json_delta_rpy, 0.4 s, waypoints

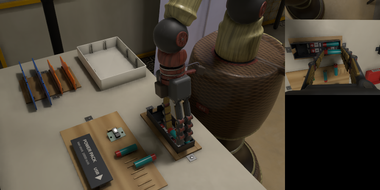R 501 109 60, 4 18 -98, 25 95 18, 64. Camera 951 455 650, -53 -56 -64, -73 69 -1

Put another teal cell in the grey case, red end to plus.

{"arm": {"position": {"x": -0.6, "y": -1.0, "z": -15.1}, "grip": 0.41}}
